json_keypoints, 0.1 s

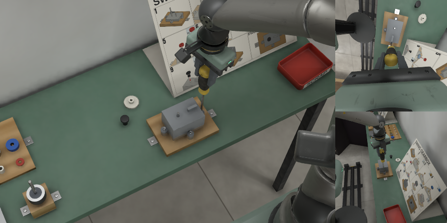R 450 33 213, -2 5 -100, 96 28 0, 31. Camera -165 480 1331, 44 -25 -86, -47 -88 1
{"arm": {"points": [451.9, 26.3, 333.0, 425.3, 25.6, 213.2, 474.5, 40.0, 213.1]}}

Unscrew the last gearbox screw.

{"arm": {"points": [455.3, 27.2, 328.9, 433.7, 16.4, 209.2, 465.5, 48.4, 209.1]}}
